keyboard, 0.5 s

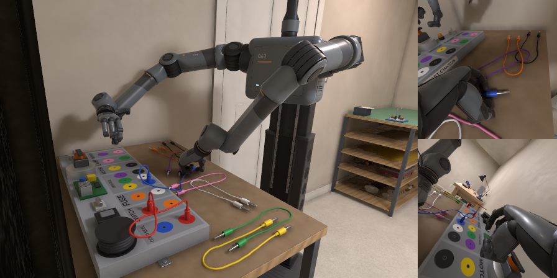R -313 274 844, 24 86 -45, 38 -50 -78, 9, tips 17 28 108, 26 64 109, 6 44 75, -13 40 67. L -48 404 923, 17 90 39, 98 -11 -16, 9, tips 18 -28 108, 26 -64 109, 6 -44 75, -13 -41 67. Base. Camera 408, 1 28 96, 100 -4 0

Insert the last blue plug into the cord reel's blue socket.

L> d2 f6 s1 thumb -1 -1 0
